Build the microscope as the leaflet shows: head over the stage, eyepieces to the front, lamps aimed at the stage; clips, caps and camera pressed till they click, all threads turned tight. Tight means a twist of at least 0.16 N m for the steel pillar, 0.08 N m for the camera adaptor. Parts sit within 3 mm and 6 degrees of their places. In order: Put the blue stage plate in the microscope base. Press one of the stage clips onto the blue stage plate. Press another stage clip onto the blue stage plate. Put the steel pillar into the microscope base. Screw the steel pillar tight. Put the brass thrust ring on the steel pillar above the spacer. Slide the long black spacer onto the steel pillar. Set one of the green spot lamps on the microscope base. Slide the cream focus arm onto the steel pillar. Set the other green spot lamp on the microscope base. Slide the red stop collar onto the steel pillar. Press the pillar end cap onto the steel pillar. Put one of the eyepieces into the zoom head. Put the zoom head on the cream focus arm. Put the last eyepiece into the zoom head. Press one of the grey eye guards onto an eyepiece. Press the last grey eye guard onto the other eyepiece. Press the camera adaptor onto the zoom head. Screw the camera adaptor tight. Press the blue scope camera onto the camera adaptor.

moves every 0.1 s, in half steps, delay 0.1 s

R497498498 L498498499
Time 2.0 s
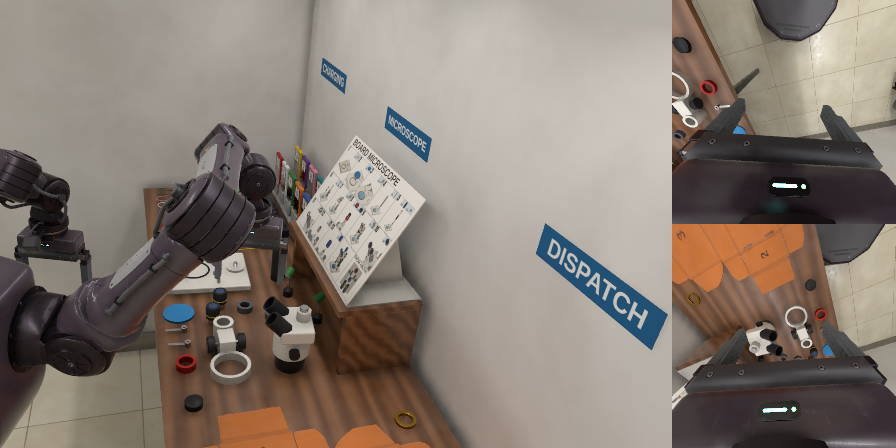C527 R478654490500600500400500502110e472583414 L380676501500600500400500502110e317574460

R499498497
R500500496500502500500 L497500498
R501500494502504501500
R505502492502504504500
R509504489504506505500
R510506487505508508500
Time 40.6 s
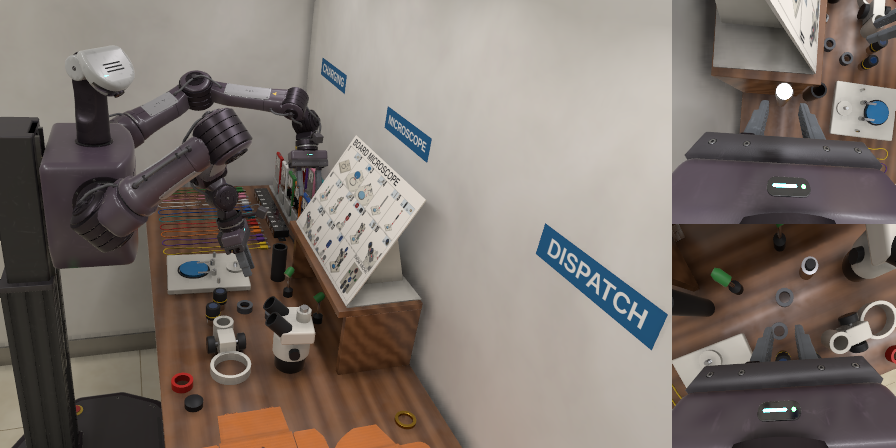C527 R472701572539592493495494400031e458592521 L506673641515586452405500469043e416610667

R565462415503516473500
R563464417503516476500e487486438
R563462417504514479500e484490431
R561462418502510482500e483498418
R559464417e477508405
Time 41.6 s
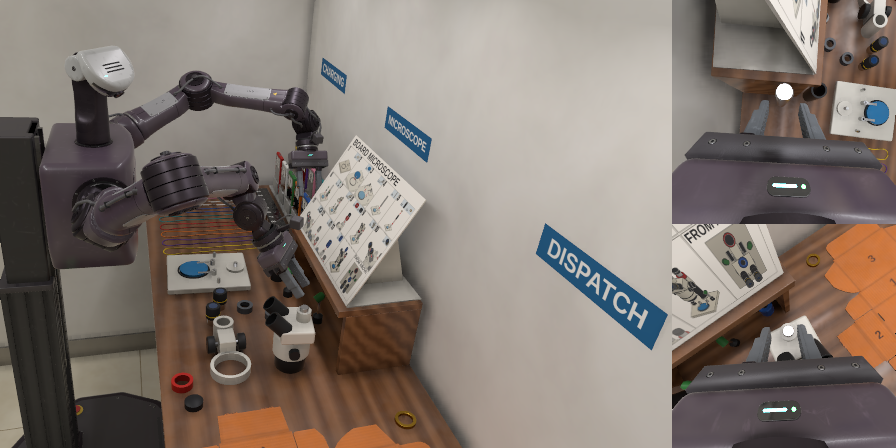C527 R508681525560579488478501402045e447598471 L506673641515587452405500469043e416611667

R564482420e485574437
R568494422e490572451
R570508426e497562467
R573522432e504554482
R574538442e511546493
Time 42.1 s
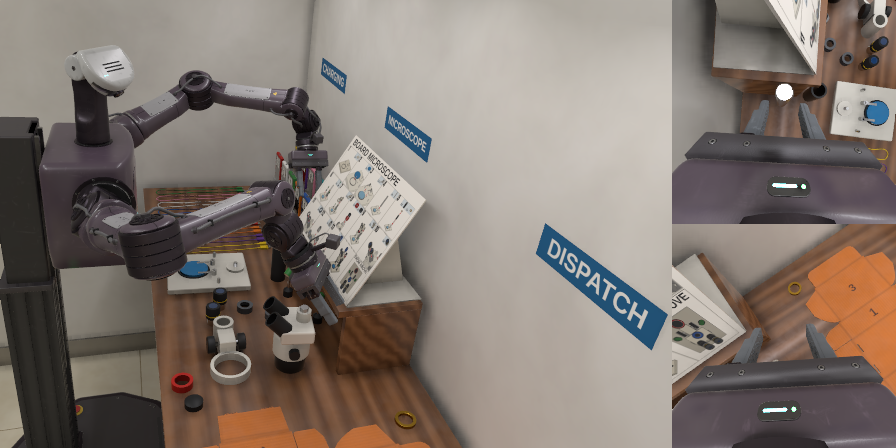C527 R527680503560579488478501402063e442618453 L506673641515587452405500469043e416610667

R571550450e520540503
R569560461e525538509
R566570470
R563576478
R561578486e544522532
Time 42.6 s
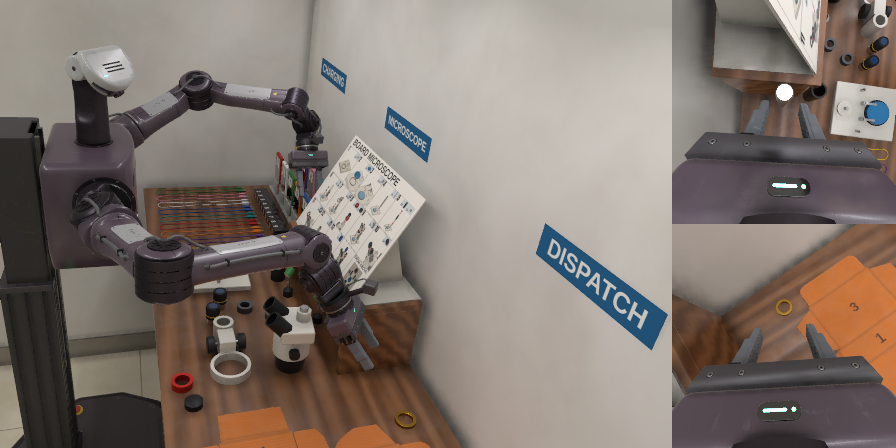C527 R547697490559579487478501403063e446629453 L506673641515587452405500469043e416610667

R557580491
R551578494
R542560498
R528540504
R513518506
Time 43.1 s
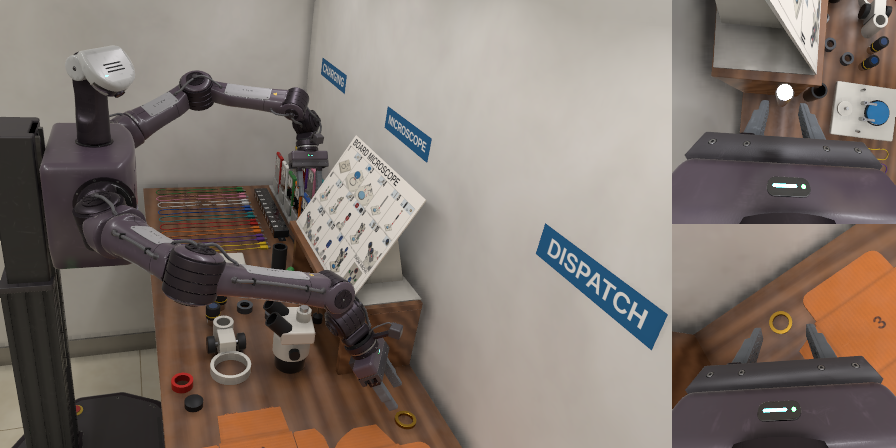C527 R562717485560579487478501403063e456634462 L506674641515587452405500469043e416610667

R501504506
hold
hold
hold
hold
R497496505
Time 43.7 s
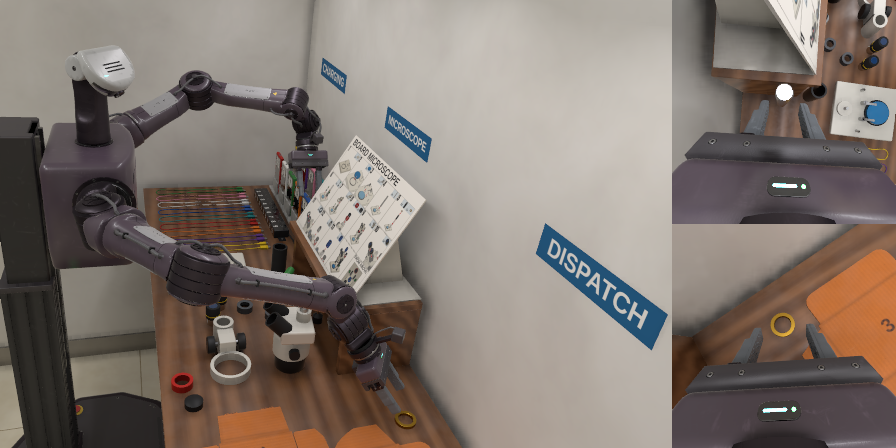C527 R563719486560579488478501402063e458635463 L506673641515587452405500469043e416610667

R496496507 L496500502
hold
L494500501
hold
hold
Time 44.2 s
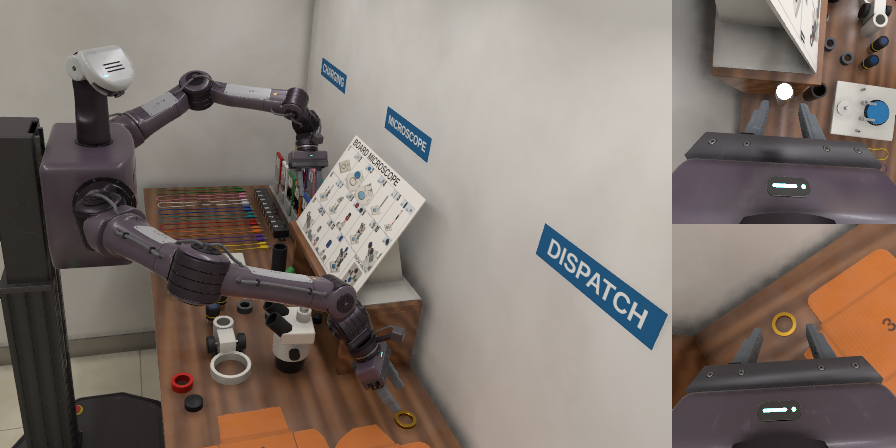C527 R563719487560579487478501402063e458635464 L506674641515587452405500469043e416610667

L500516493
L502532485
L504542479
L505544477
L504542479
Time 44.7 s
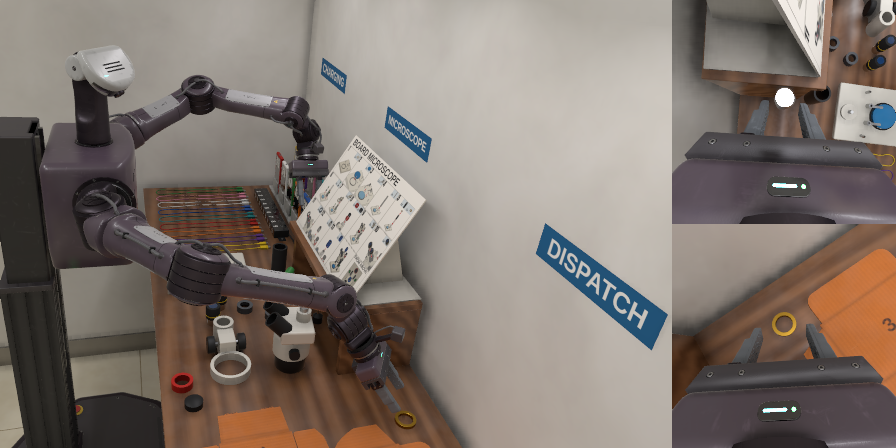C527 R563719487560579488478501402063e458635464 L507682637515587452405500469043e417615668

L503536480
L501528484
L500522488
L499510494
hold
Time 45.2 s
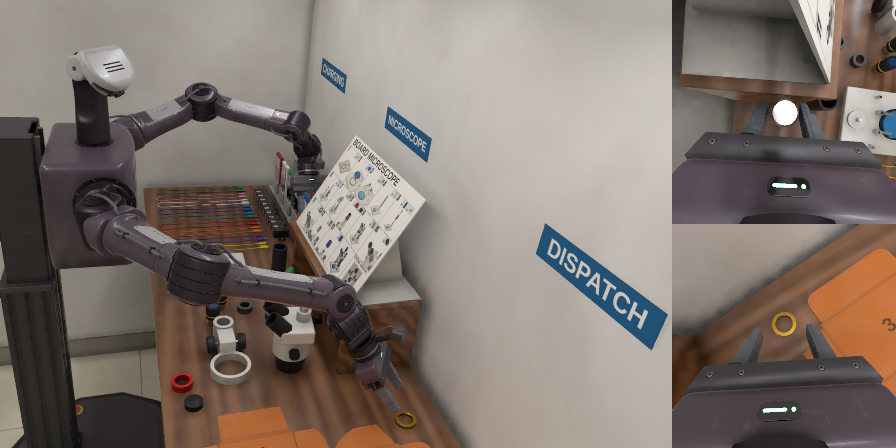C527 R563719487560579488478501402063e458635464 L508690633515587452405500469043e419619668

hold
L496500502501500498473
hold
L496498500500500500500
hold
hold
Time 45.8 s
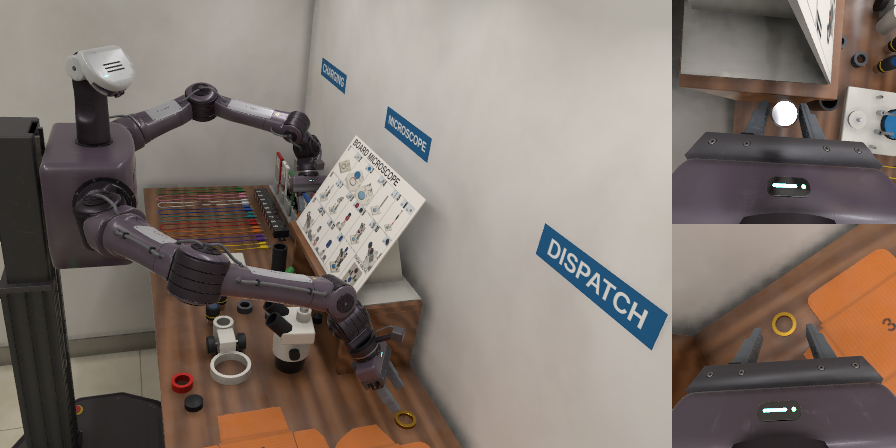C527 R563719487560579488478501402063e458635464 L508690633516587453405500469043e419619668

hold
hold
hold
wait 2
L495486511
L495474520
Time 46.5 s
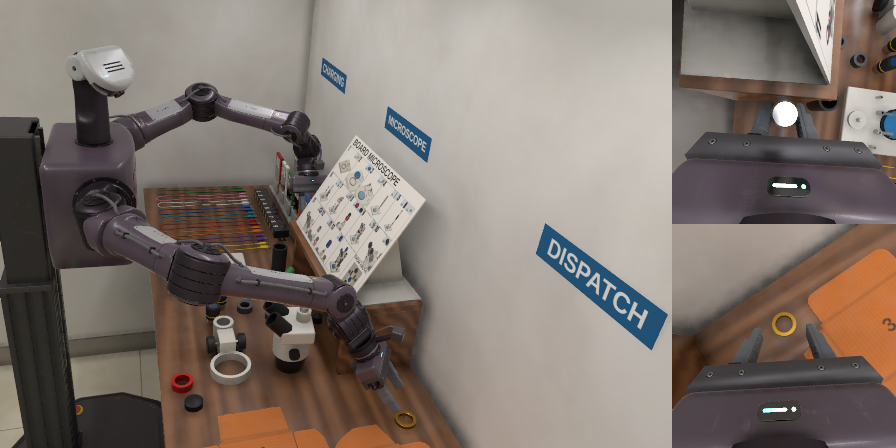C527 R563719487560579488478501402063e458635464 L508690633515587453405500470031e419618668

L490458524
L479450522
L462454512
L449462499
L435462490
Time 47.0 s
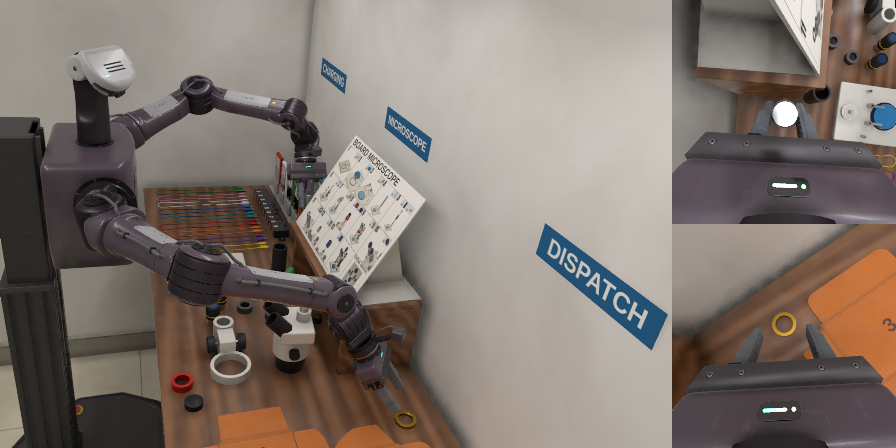C527 R563719487560579488478501402063e458635463 L503680637516587453405500469031e411613672

L423456487
L411450484500498500500
L402448484
L400448483
L401454478
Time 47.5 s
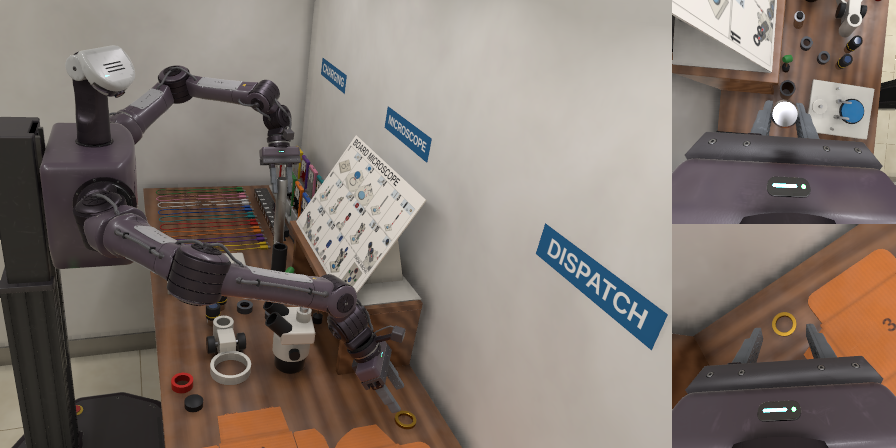C527 R563719487560579488478501402063e458635463 L480668633516587454405501468031e391611684

L401466469497500501500
L404482461
L426516452
L456546446500500500500
L481552455
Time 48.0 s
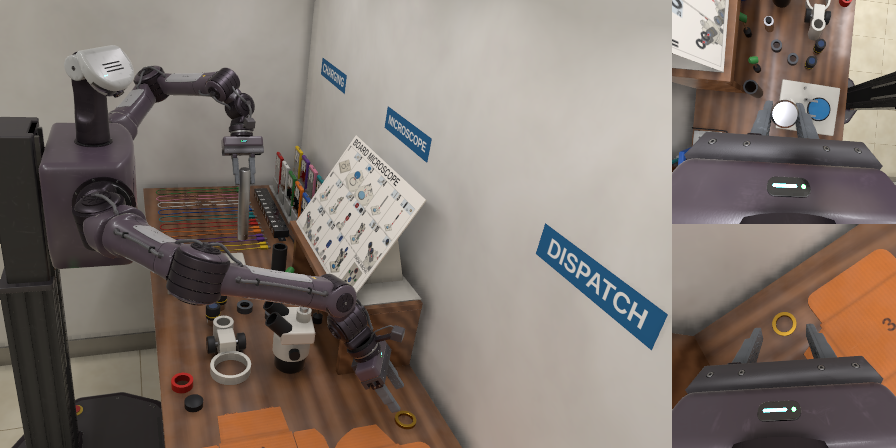C527 R563719487560579488478501402063e458635464 L458664624517587453405501468031e378616689

L496540472e512504500
L500522486
L498504496
hold
hold
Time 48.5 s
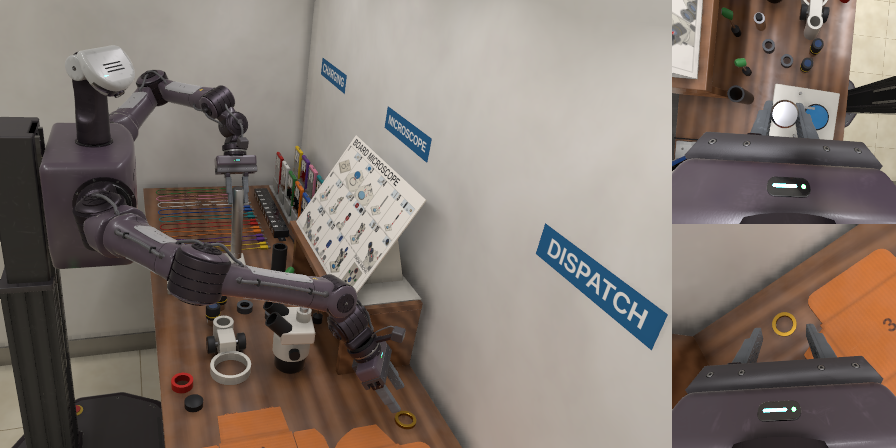C527 R563719487560579488478501402063e458635464 L456674617516587453405500468031e379618690

hold
hold
hold
hold
L497510501
L499524502
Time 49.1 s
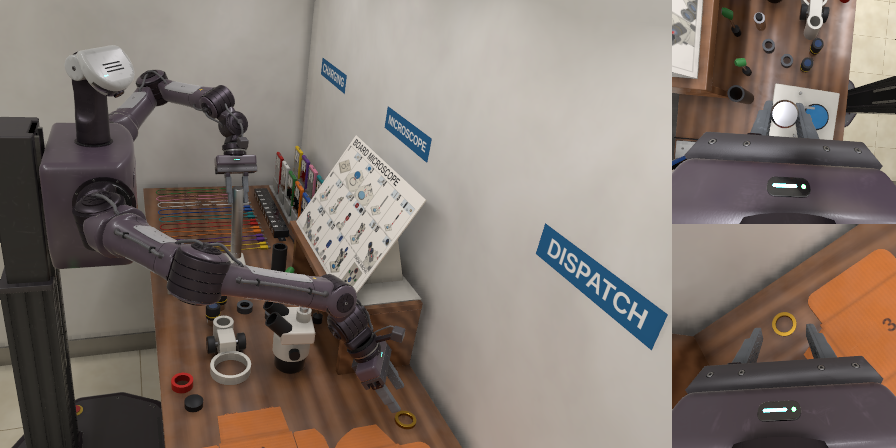C527 R563719487560579488478501402063e458635464 L456674617516587453405501468031e379618690

L499524502
L497516501
L497514501
L497514501
L497516501
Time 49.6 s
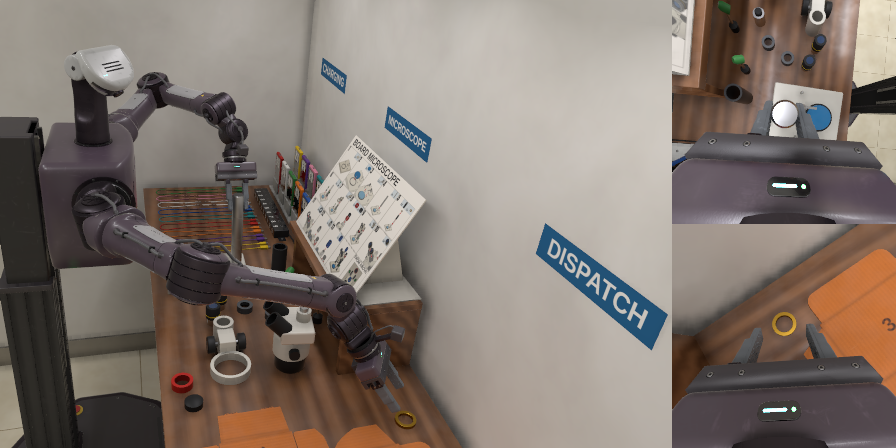C527 R562719487560579488478501402063e458635464 L456679617516587453405501468031e380620690

hold
hold
hold
L496502502
L494490501
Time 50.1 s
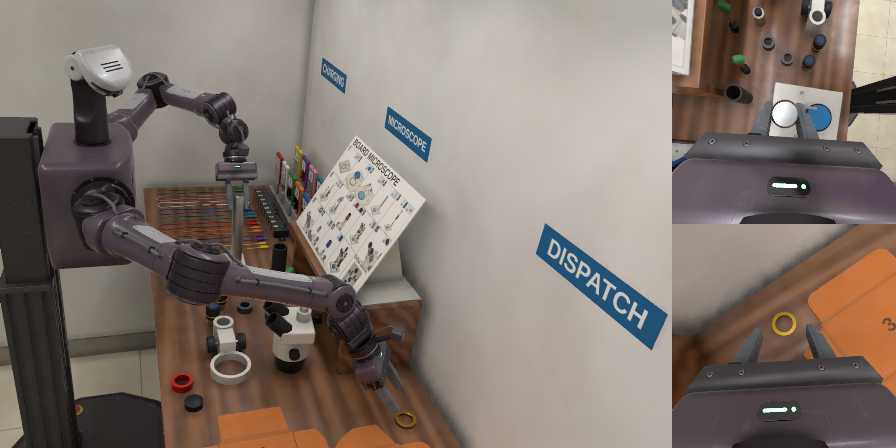C527 R563719487560579488478501402063e458635464 L456679617516587453405500468031e380620690

L496482500
L494478499
L494484499
hold
hold
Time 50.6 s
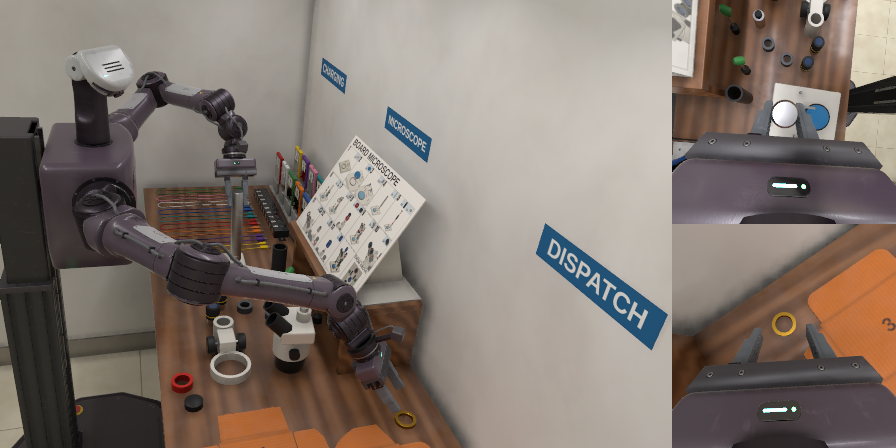C527 R563719487560579487478501402063e458635464 L456676617516587453405500468031e380620690

hold
hold
L496488502
L496478502
hold
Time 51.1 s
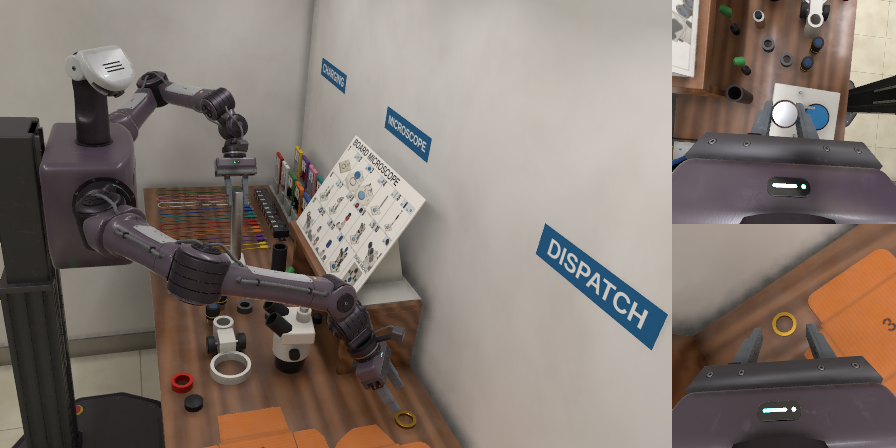C527 R563719487560579488478501402063e458635464 L456675617516587453405500468031e380619690

L497492501
hold
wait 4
L500510500
L500522500
L497520501
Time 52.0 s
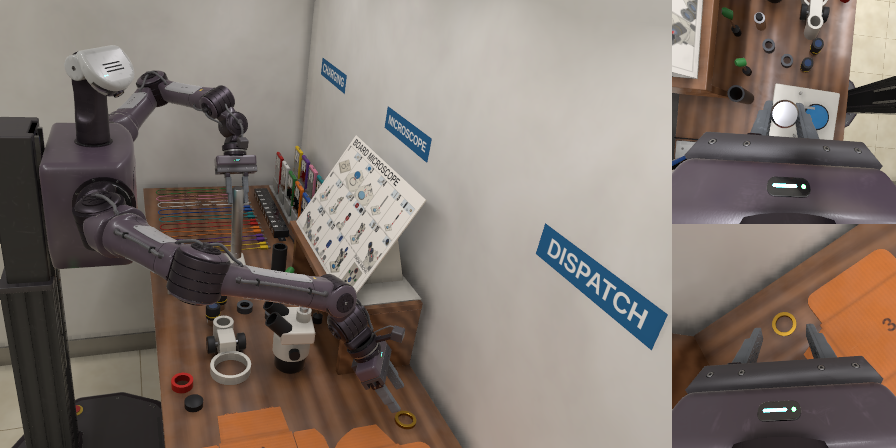C527 R563719487560579488478501402063e458635464 L456675617516587453405500468031e380619690

L497514501
L497510501
L497506501
hold
L497504501
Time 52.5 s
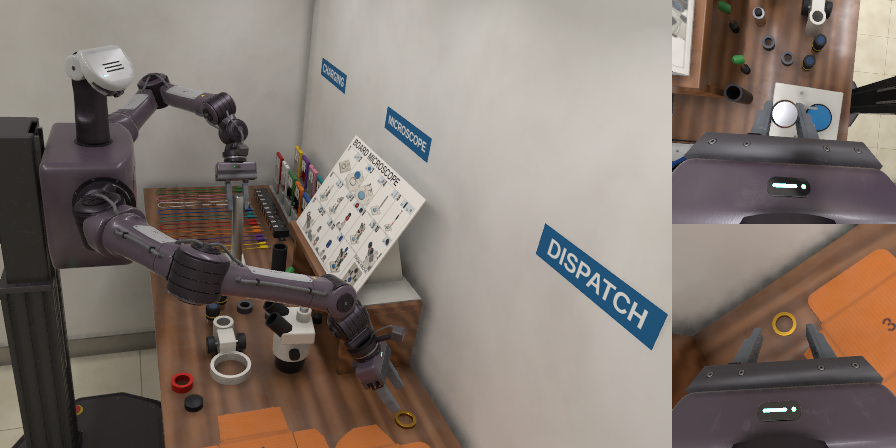C527 R563719487560579488478501402063e458635464 L456679617516587453405501468031e380621690

hold
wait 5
L496504500
L494502501
hold
L498502503
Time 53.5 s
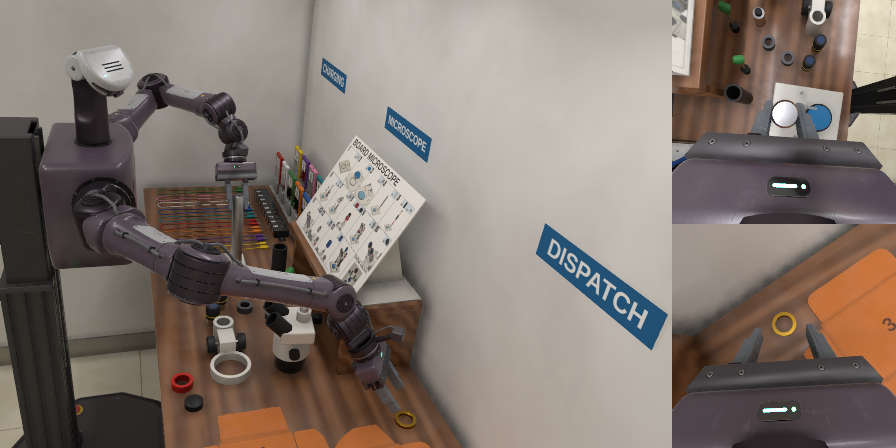C527 R563719487560579488478501402063e458635464 L456679617517587453405501468031e380621690

hold
L500502500
hold
L498504499500500500500
L499502497
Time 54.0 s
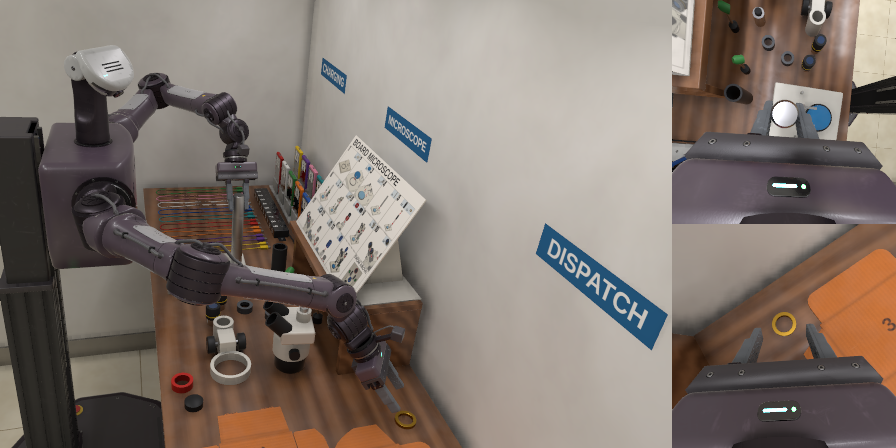C527 R563719487560579488478501402063e458635464 L457679617516587453405500468031e381621690

L497502498
L495502497
L492502497
hold
L493502500
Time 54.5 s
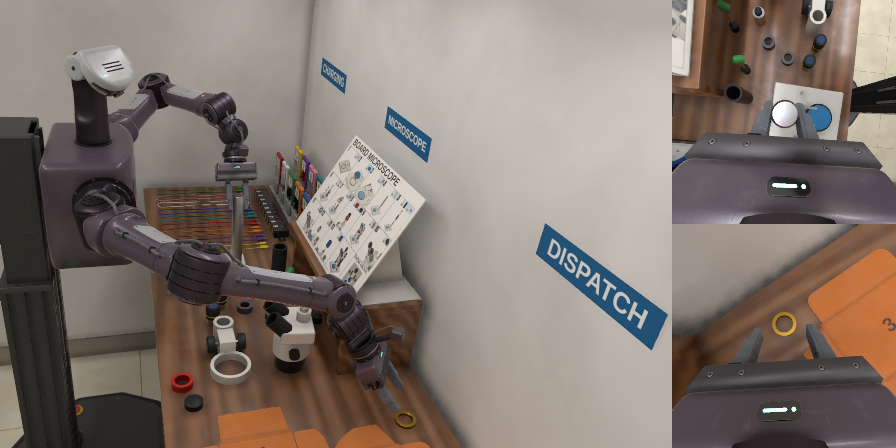C527 R563719487560579488478501402063e458635464 L456679617517587454405501468031e381620690

L493502500
L493502500
L493502503
hold
L496502502
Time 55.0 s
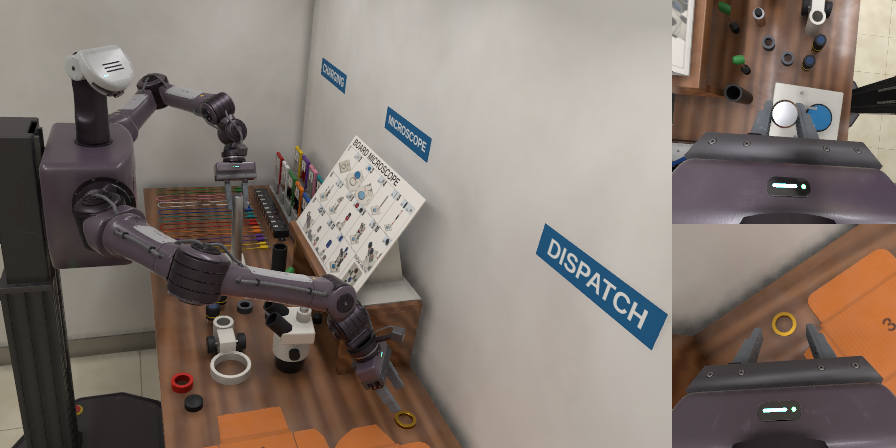C527 R563719487560579488478501402063e458635464 L456679617517586453405501468031e380621690

L498502503
L497502505
L498502503
L501502503
hold
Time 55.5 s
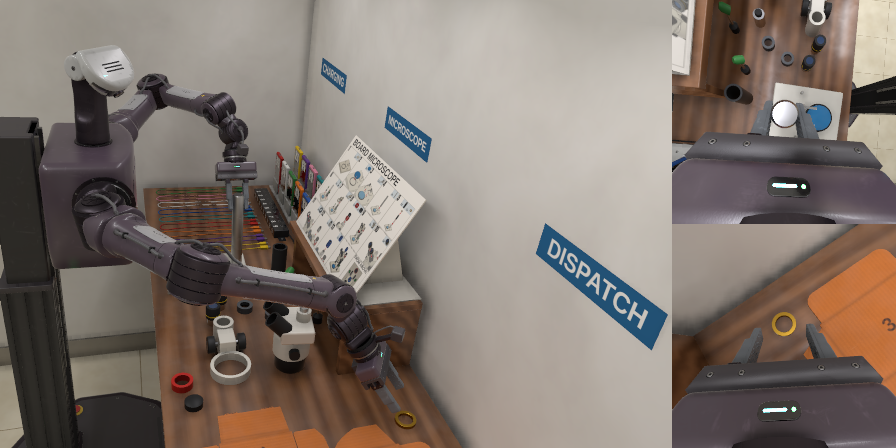C527 R563719487560579488478501402063e458635464 L456679618516586452405500468031e380621690

L499504502
L500502500
hold
L501502498
hold
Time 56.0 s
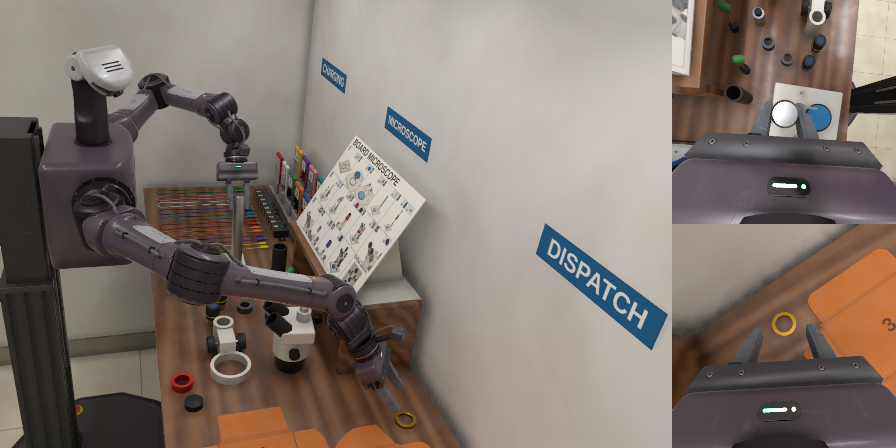C527 R563719487560579488478501402063e458635464 L457679617515587452405499468031e381621690

L499502497
L499500497
L498500496
L498500496
L496500495
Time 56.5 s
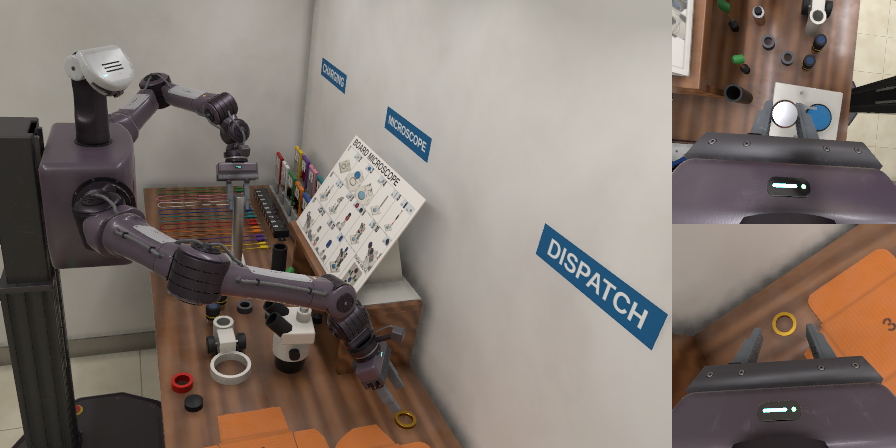C527 R563719487560579488478501402063e458635464 L457679617515587454405500468031e382620690

hold
L493500496
hold
hold
L494500499
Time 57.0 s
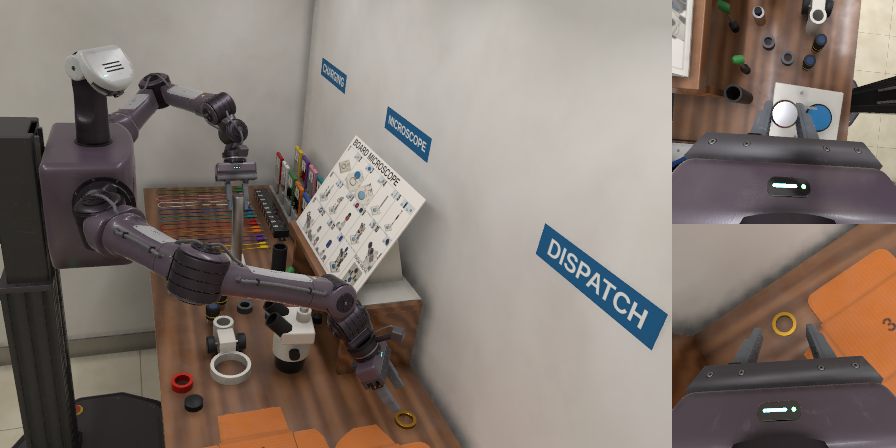C527 R563719487560579487478501402063e458635464 L456679616516587454405501468031e381620690

L491502499
L493500500
L493502500
L494502501
hold
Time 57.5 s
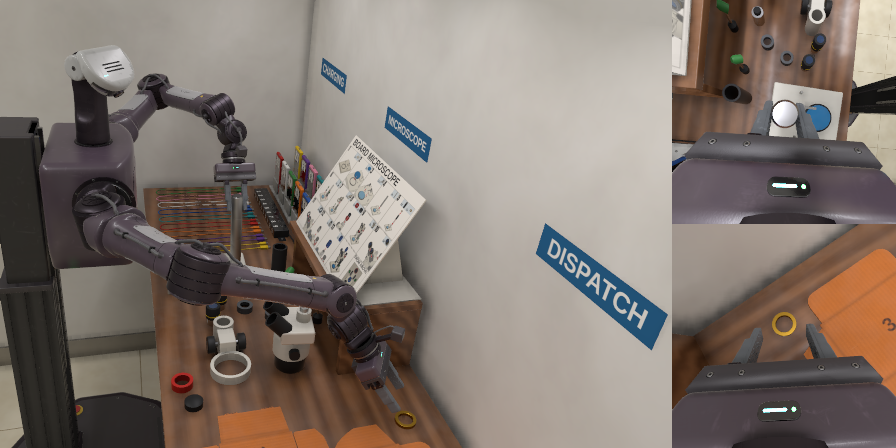C527 R563719487560579487478501402063e458635464 L456680617516587453405501468031e380621690

L498496499500500500500
L498500499499500497500
L497504501500500496500
L499506502500500496500
L499506502
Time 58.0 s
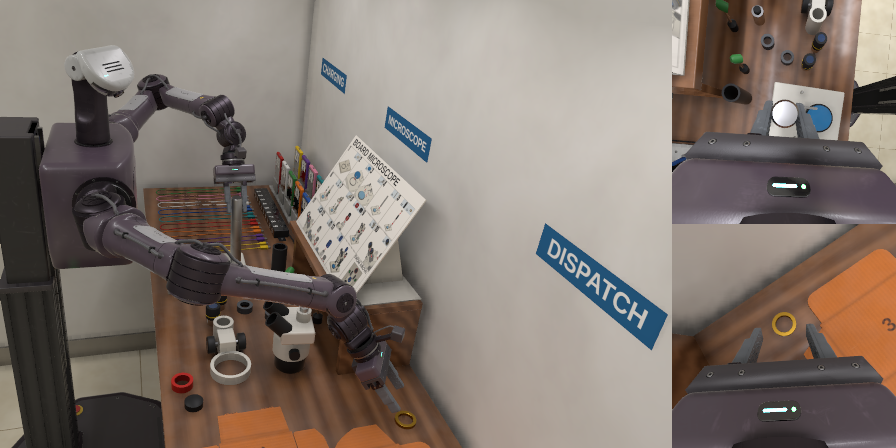C527 R563719487560579487478501402063e458635464 L456681617518587454405502468032e380622691

L496508500
L496510500502500497500
L496510500500500500500
L494508499500500504500
L494508501499500506500
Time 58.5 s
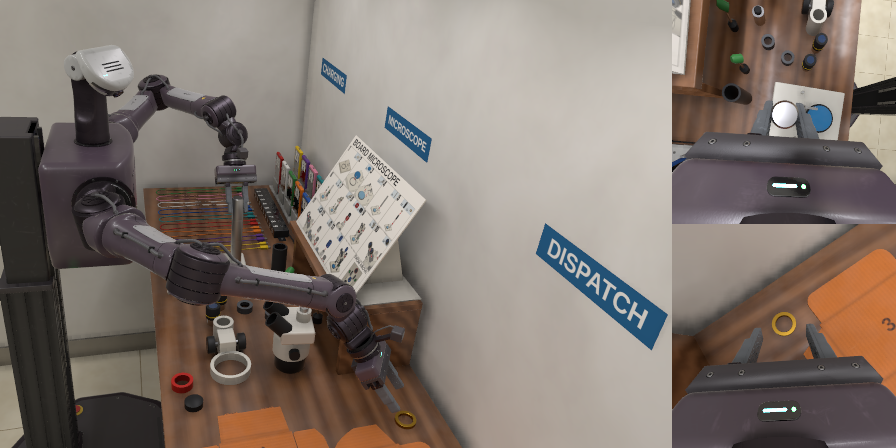C527 R563719487560579488478501402063e458635464 L456681617517586453405500468031e380622691

hold
hold
L497496501500500500500
hold
hold
hold
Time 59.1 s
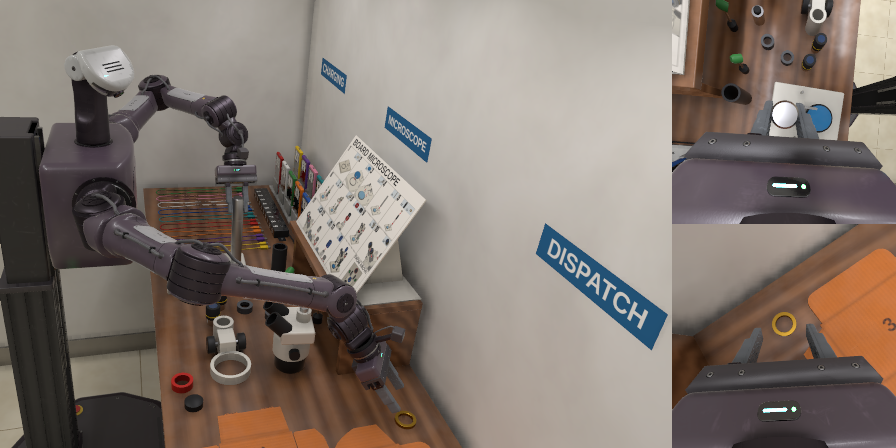C527 R563719487560579487478501402063e458635464 L456681617516586452405500468031e381622690

hold
L497498501
hold
hold
L497502501500500500518
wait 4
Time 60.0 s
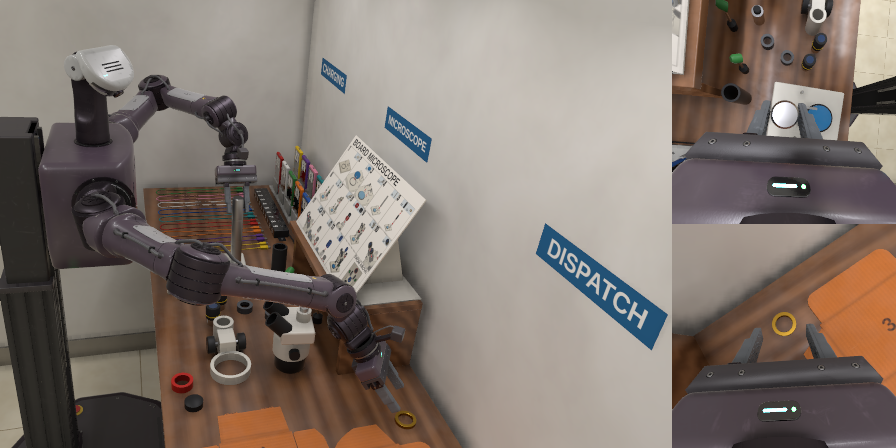C527 R563719487560579488478501402063e458635464 L456681617516587452405500468045e381622691

hold
L497498501
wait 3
L494476513
L490452520500498500500
L492440509500486507500
